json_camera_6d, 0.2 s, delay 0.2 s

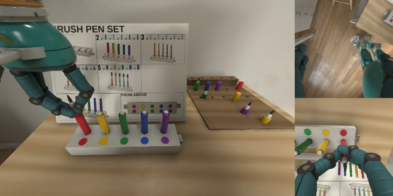R -156 21 220, -3 78 62, -99 4 -10, 0, tips 0 -11 145, 12 -4 143, -12 15 146. L -410 -86 -121, 0 80 60, 91 -25 33, 126, tips 0 75 145, 12 -74 147, -12 -74 147. Base. Head -24 37. Camera 278, 0 -80 -60
{"right": {"position": [-0.156, 0.021, 0.220], "rotation": [0.103, 0.621, -0.777, -0.994, 0.041, -0.099], "gripper": 0.000, "thumb": [0.000, -0.011, 0.145], "index": [0.012, -0.004, 0.143], "middle": [-0.012, 0.015, 0.146]}, "left": {"position": [-0.410, -0.086, -0.121], "rotation": [-0.412, -0.545, 0.730, 0.911, -0.251, 0.327], "gripper": 0.126, "thumb": [0.000, 0.075, 0.145], "index": [0.012, -0.074, 0.147], "middle": [-0.012, -0.074, 0.147]}, "base": [0.000, 0.000, 0.000], "head": [-0.420, 0.640]}

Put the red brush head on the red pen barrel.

{"right": {"position": [-0.164, 0.021, 0.222], "rotation": [-0.713, 0.451, -0.537, -0.701, -0.448, 0.554], "gripper": 0.000, "thumb": [0.000, 0.001, 0.139], "index": [0.012, -0.007, 0.142], "middle": [-0.012, -0.001, 0.140]}, "left": {"position": [-0.410, -0.086, -0.120], "rotation": [-0.412, -0.545, 0.731, 0.911, -0.251, 0.327], "gripper": 0.126, "thumb": [0.000, 0.075, 0.145], "index": [0.012, -0.074, 0.147], "middle": [-0.012, -0.074, 0.147]}, "base": [0.000, 0.000, 0.000], "head": [-0.419, 0.639]}
